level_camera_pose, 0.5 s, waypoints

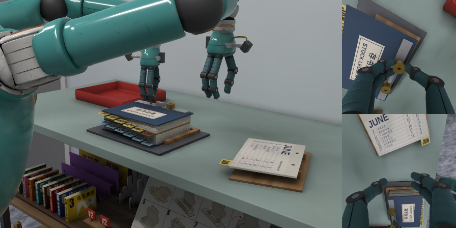R 128 237 1053, 0 100 0, -64 0 -77, 50, tips 0 -34 146, 12 33 147, -12 33 147. L -58 303 1266, 0 100 0, 31 0 95, 18, tips 0 20 145, 12 -15 146, -12 -15 147. Base. Camera 406, 0 28 96, 100 -1 0
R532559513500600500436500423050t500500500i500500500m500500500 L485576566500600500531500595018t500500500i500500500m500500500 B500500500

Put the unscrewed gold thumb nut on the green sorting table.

R530560516500600500434500425050 L485572567500600500532500595003t500491497i500509497m500510496
